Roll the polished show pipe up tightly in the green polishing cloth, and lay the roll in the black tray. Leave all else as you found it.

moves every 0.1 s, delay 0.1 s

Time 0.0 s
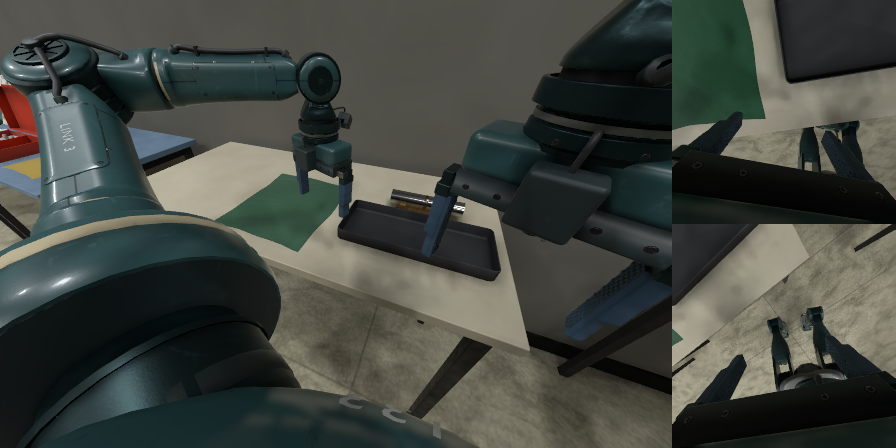C538 R537544282501600501570500428110e594503236 L494566347500600499570499428110e421512330 E545539

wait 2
B500503501
B501506503
B501509504
B501512505
B502515506
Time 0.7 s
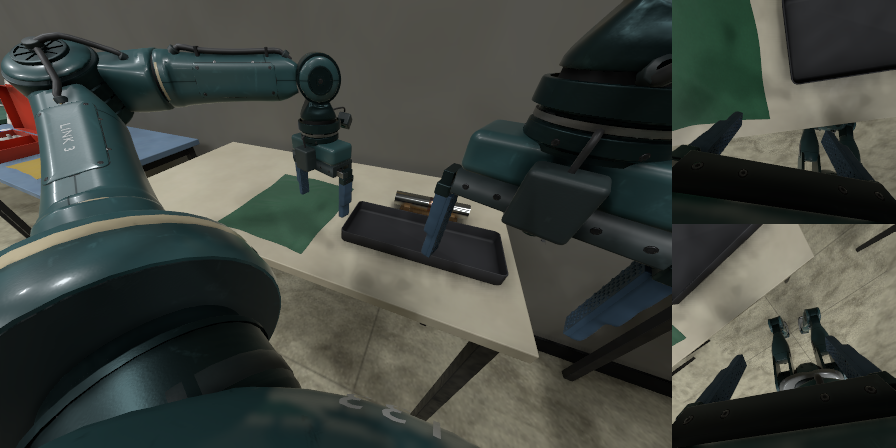C538 R537544282501600501570500428110e594503236 L494566347500600499570500428110e421511330 E545539

B502517507
B502519509
B503522510
B503524510
B503526511
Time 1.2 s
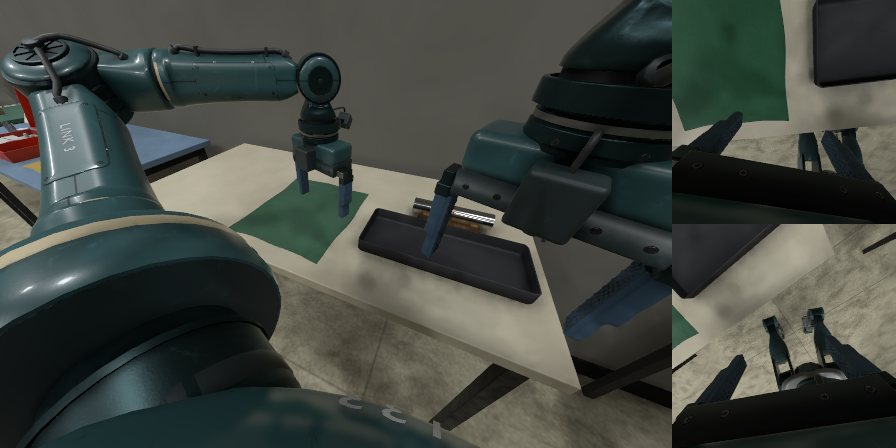C538 R537544282501600501570500428110e594503236 L494566347500600499570499428110e421511330 E545539

B503529513
B504531514
B504532514
B504534514
B504535515
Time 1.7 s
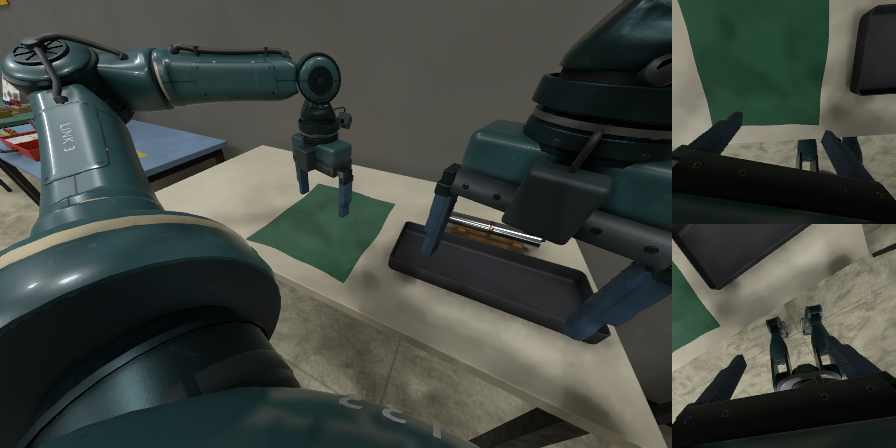C538 R537544282501600501570500428110e594503236 L494566347500600499570499428110e421512330 E545539

B504536516
B504537516
B504538516
B504539517
B504539517
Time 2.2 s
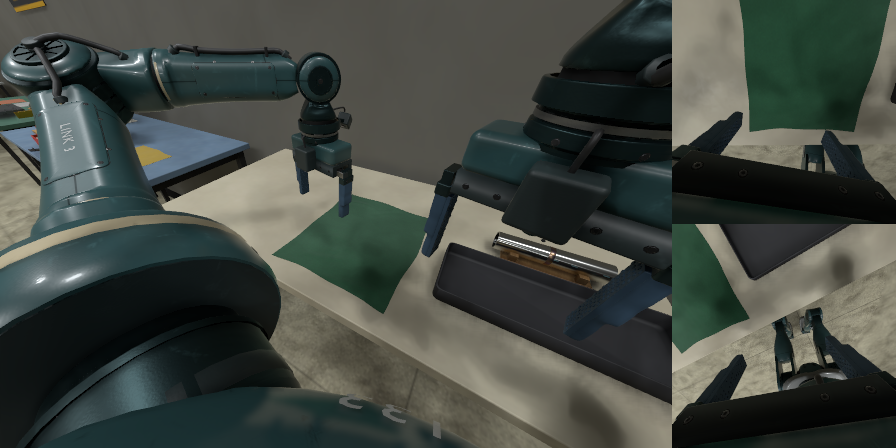C538 R537544282501600501570500428110e594503236 L494566347500600499570499428110e421512330 E545539

B504539517
B504538517
B505538517
B505538516
B504537516
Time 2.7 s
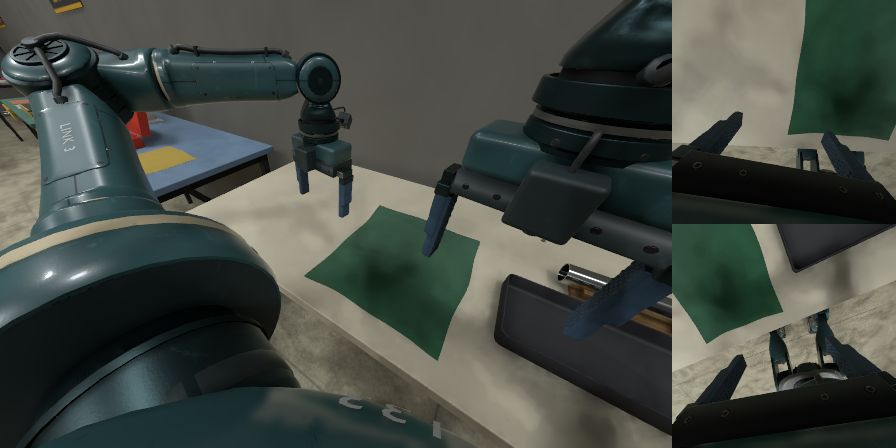C538 R537544282501600501570500428110e594503236 L494566347500600499570499428110e421512330 E545539

B504536516
B504535515
B504533514
B503532514
B503530513
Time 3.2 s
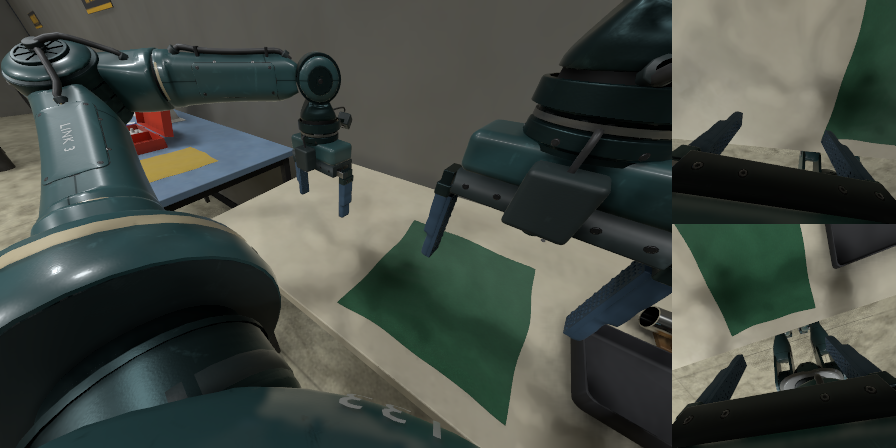C538 R537544282501600501570500428110e594503236 L494566347500600499570499428110e421512330 E545539

B503528512
B503526512
B503524511
B503522509
B502519508
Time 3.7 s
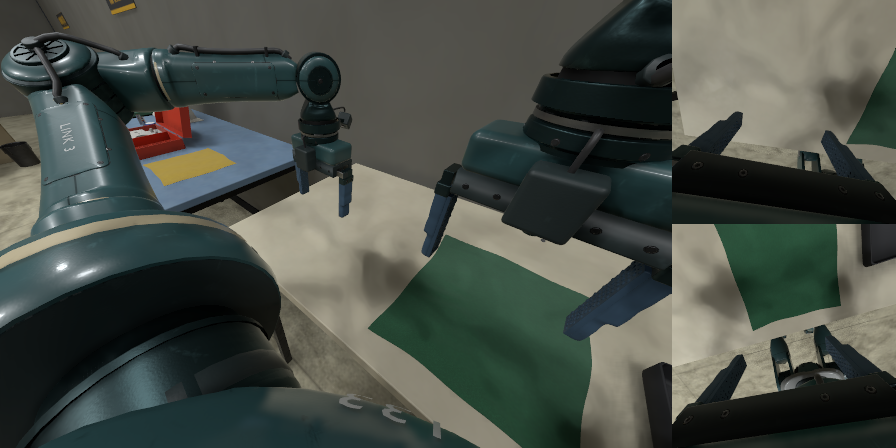C538 R537544282501600501570500428110e594503236 L494566347500600499570499428110e421512330 E545539

B502517507
B502514506
B501511505
B501508504
B501505502
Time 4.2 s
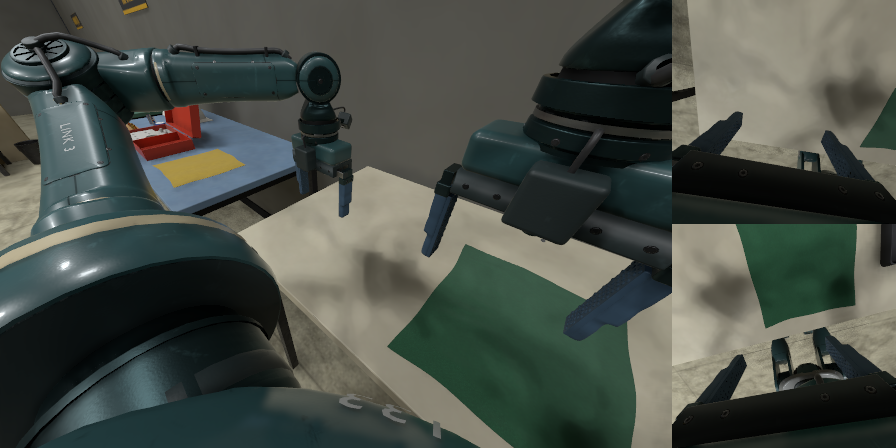C538 R537544282501600501570500428110e594503236 L494566347500600499570499428110e421512330 E545539

B500503501
hold
hold
hold
hold
hold
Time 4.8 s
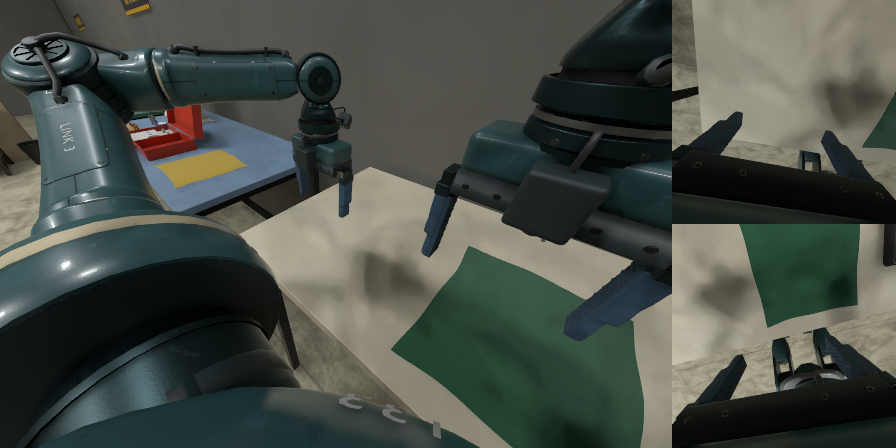C538 R537544282501600501570500428110e594503236 L494566347500600499570499428110e421512330 E545539

hold
E489502
E463505
E429510
E399514
E381517
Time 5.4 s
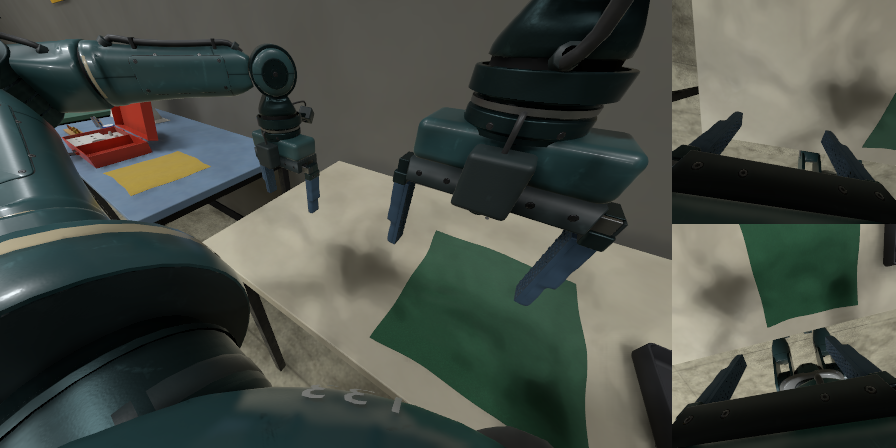C540 R523543290500600501585500448110e589502259 L465565342500600499585499448110e398511308 E531541

E379517
E394515
E424511
hold
hold
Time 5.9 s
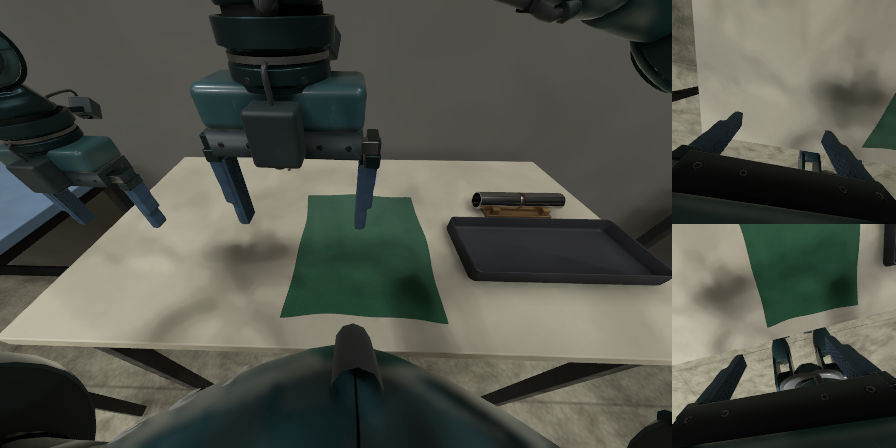C545 R489542294500600501600500497110e563500300 L413563311501600499600499497110e373509248 E501545

hold
hold
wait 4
L499500500
L498500499500499499500
L496501499500497499500
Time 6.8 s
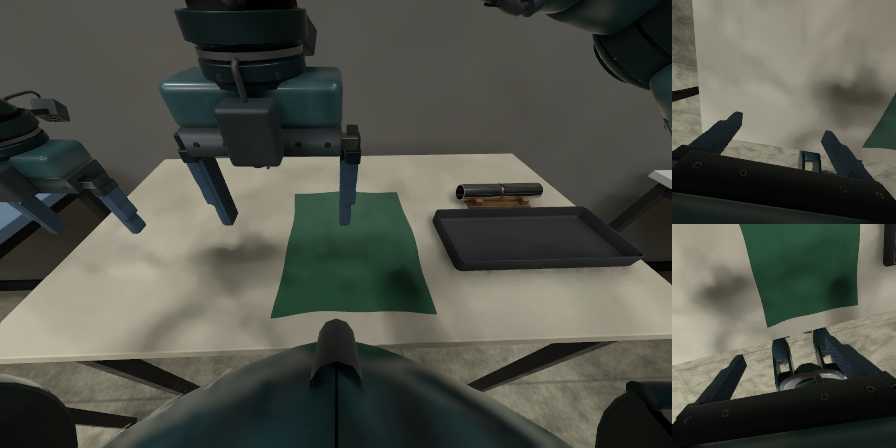C545 R488542294500600501600500499110e561500301 L411563309501600499600499499110e372510245 E500545

L495501499501496498500e498504494
L494501499501496498500e497505492
L493502498501496497500e497507493
L492503497501495497500e496509491
L492504497501494496500e495513491
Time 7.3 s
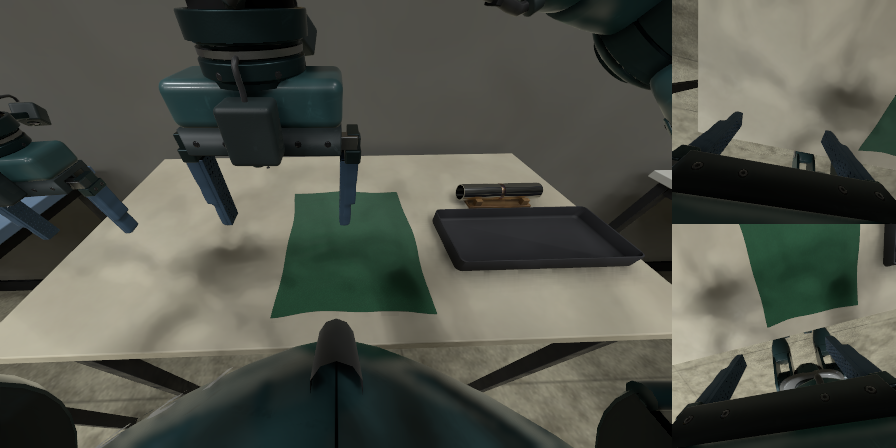C545 R488541294500600501600500499110e561500301 L407565308507600502599493509110e370514240 E500545

L493505498501494495500e495514492
L494507498500494495500e495515492
L496508499500495494500e495517493
L498508500500495493500
L500509500500495493500e496520497
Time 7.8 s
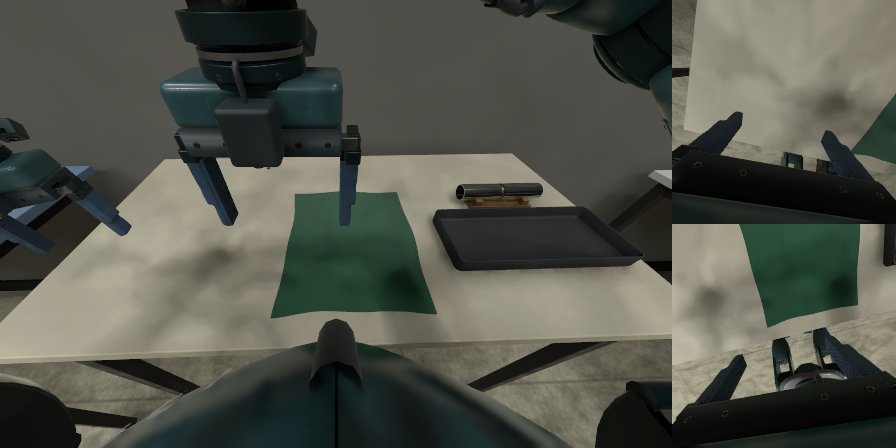C545 R488542294500600501600500499110e561500301 L405568307517598503597483518110e367523237 E500545

L503511501500496493500e496523499
L506511503500497493500e497522503
L509511505500498493500e497523506
L512510507499499493500e498523509
L515509508499500494500
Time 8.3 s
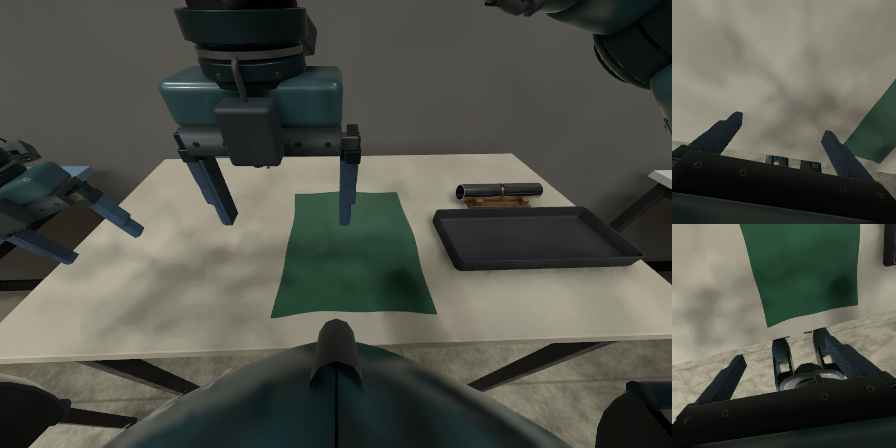C545 R488542294500600501600500499110e561500301 L409574310530595504592470523110e366536239 E500545

Re500501500 L518509509499502494500e501520516
L521507510499503495500e501518519
L523504512499504496500e502514523
L523504511499504498500e503508523
L524502511500505499500e505505525
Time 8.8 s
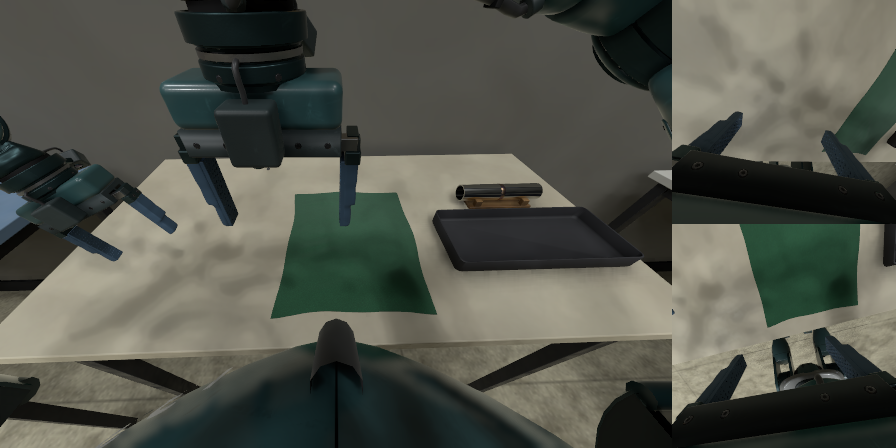C545 R488542294500600501600500499110e561500301 L420577315538593500591463519110e367544250 E500545

L524500511500506500500e506503526
L522499510500506502500e507499526
L521498510500505503500e507492525
L519496509500505504500e507490523
L517495508500505506500e508488524
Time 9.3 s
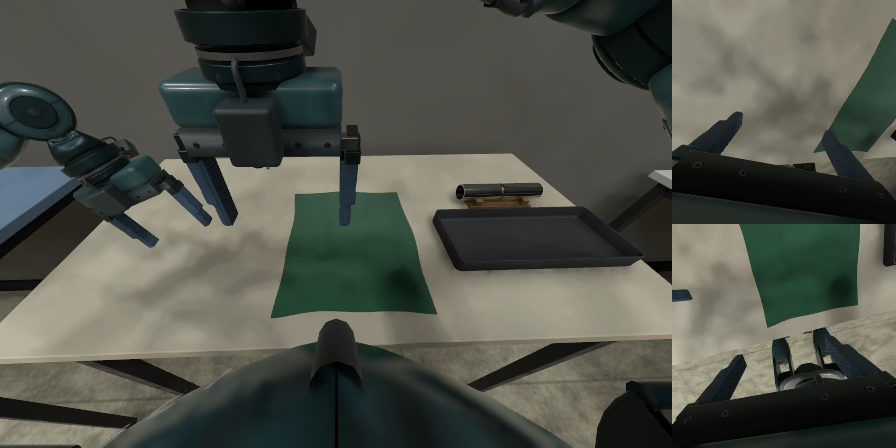C545 R488541294500600501600500499110e561500301 L433576320533594496594467509110e371542264 E500545

Re500499500 L514495508501505507500e509486521
L512494507501504507500e509484518
L509494506501503507500e510482517
L507494506502503508500e509482514
L504494506502502508500e509482512
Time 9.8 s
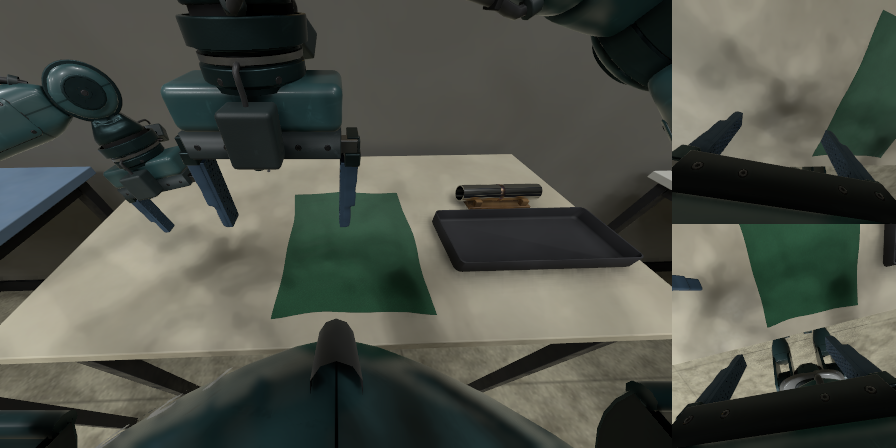C545 R488542294500600501600500499110e561500301 L439573324519598495598481501110e376533274 E500545

L502493505502501508500e508481509
L501493505502501507500e508483508
L500494504502501507500e507484506
L499495504501500506500e506485504
L499495503501500505500e505487503
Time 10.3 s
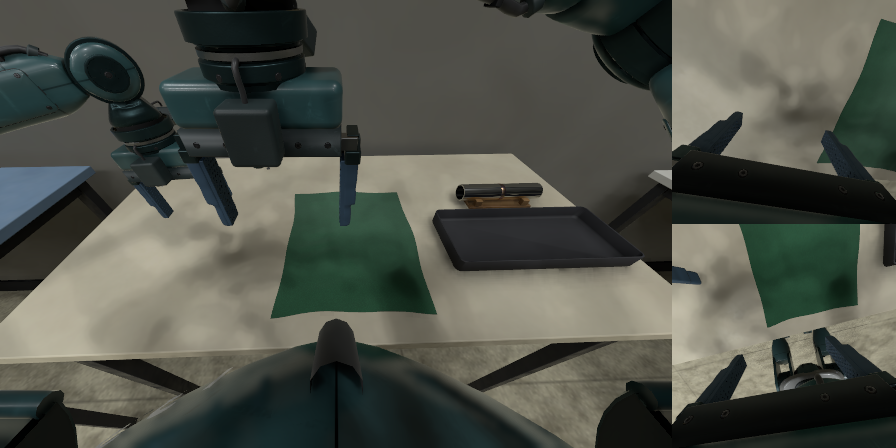C545 R488542294500600501600500499110e561500301 L439570327505600498600495499110e380524278 E500545

L499496502501500504500e504490502
L499497501501500503500e503493501
L499498501501500502500e502496501
Le501497500
hold
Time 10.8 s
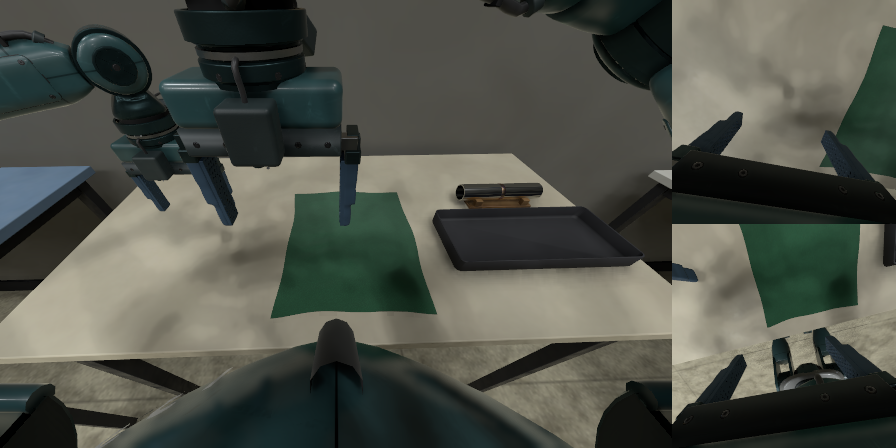C545 R488542294500600501600500499110e561500301 L438569327500600500600500499110e382520278 E500545

hold
hold
R519505512500507500460 L516506486499500500460
R539510525500515500500 L532512471497500500460
R548512529500517500500 L539514466497500500460
R546512528500517500500 L537514467497500500460
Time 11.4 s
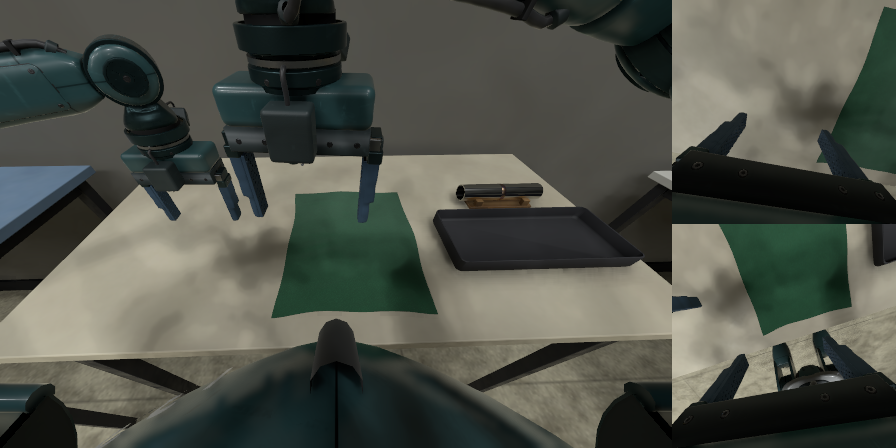C545 R502545302500600501598500481090e575504301 L449573317500600497600500499086e384520281 E500545

R544512528500517500500e542511491 L536514466497500500460
R545512529500517499500 L538514466497499500460
R545511529500517499500 L538514466497499499461e523493520
R545512529500517500500 L535513468497500499500
R545512529500517500500 L521508481
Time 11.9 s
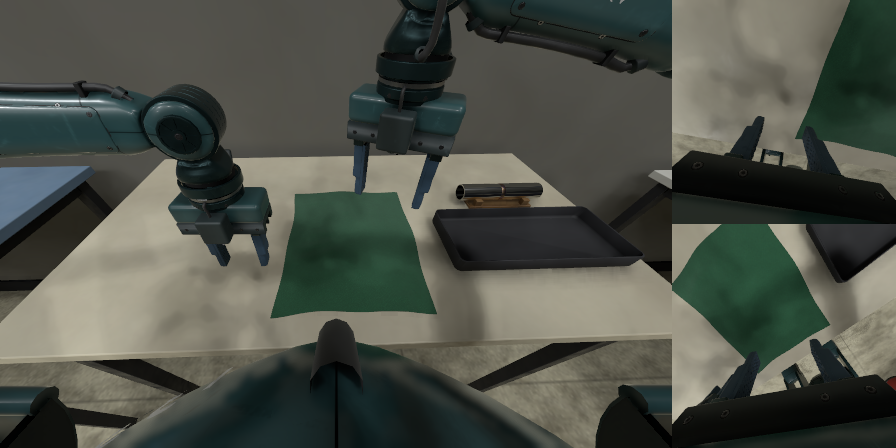C545 R524551316500600501588500453070e597512295 L467580300500600492600500500045e395517292 E500545

R545512528500517499500 L507502494
R544512528500517499500
R544511529500517500500e521509486
R545511529501517500500
R545511529501517499500
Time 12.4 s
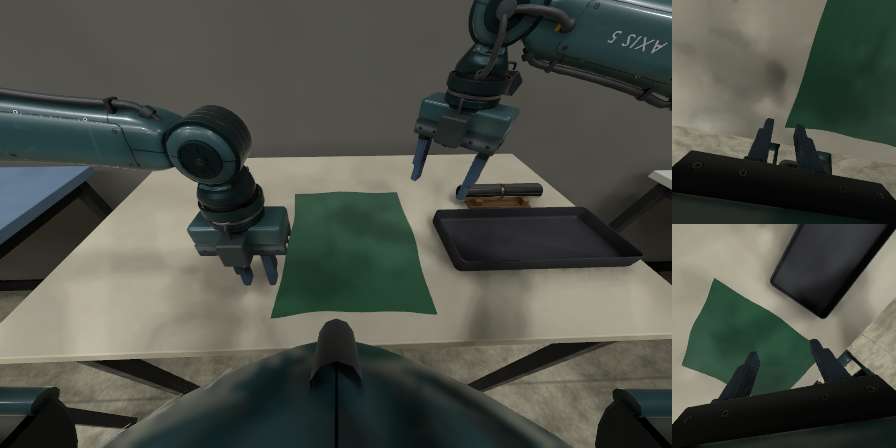C545 R550558332499600500568500427070e610518288 L471581297500600491600500500029e397517293 E500545

R545512528500517499500
R545512529500517500500
R544512529500517500500
R544512529500517499500
R544512528501517499500
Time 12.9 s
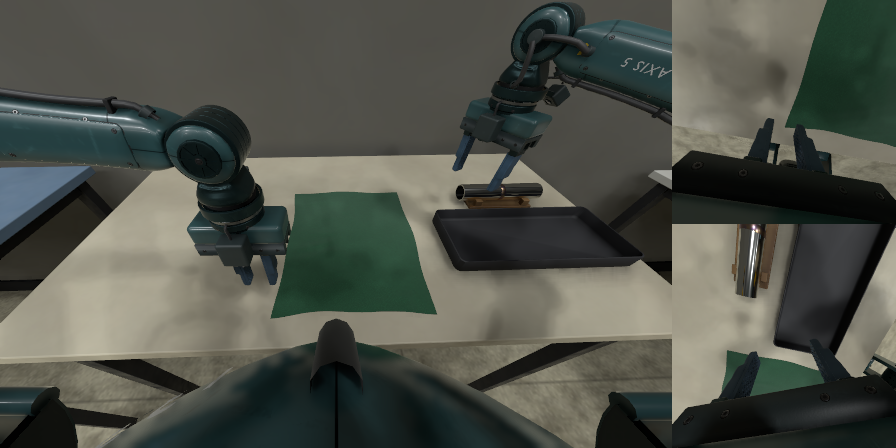C545 R575564348499600500541500409070e614524285 L471581297500600491600500500029e397517293 E500545

R545512529501517499500
R545512529501517500500e494502507
R543513529500516500500
R538518526501514499500
R530525520501512499500
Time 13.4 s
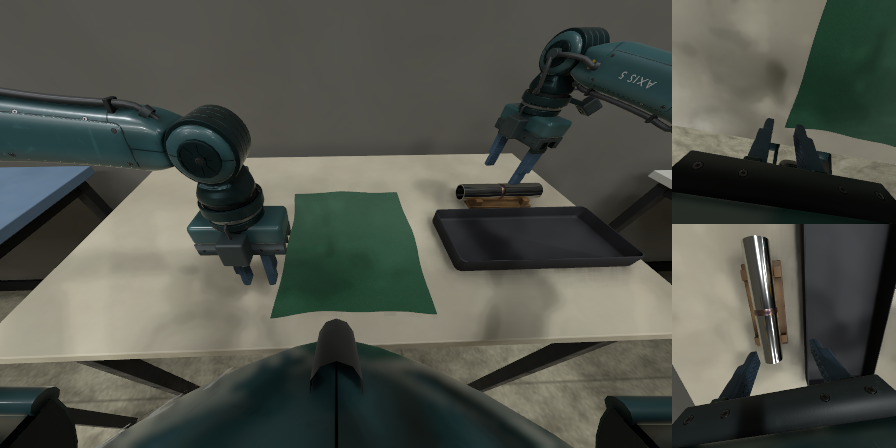C545 R600571363499600499510499401070e610527290 L471581297500600491600500500029e397517293 E500545

R517518512
hold
R499499501501500500500
hold
R500503501500500500500
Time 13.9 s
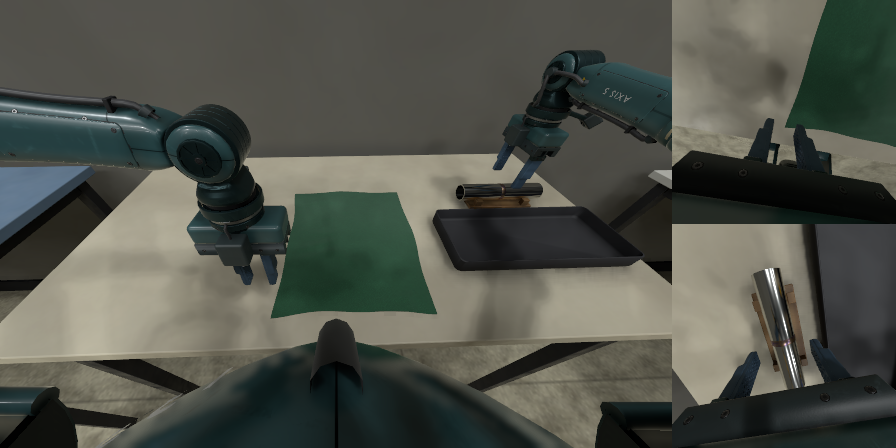C545 R606577367500600500502500400070e608529292 L471581297500600491600500500029e397517293 E500545

R502518502
R504534503
R504535502
R501526501
R500514500
